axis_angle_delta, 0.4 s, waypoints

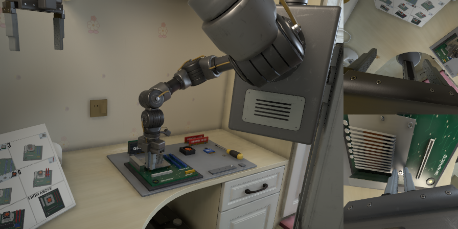R 508 -183 813, -1 0 -100, -98 18 1, 14. L 556 309 1306, 0 0 -100, 0 -100 0, 110. Base. Camera 9 787 1351, 38 -88 -27, -91 -41 7

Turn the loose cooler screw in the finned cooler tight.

right position: 0.1 0.0 0.1; rotation: 0.00 0.01 1.00 58.9
left position: 0.0 0.0 0.0
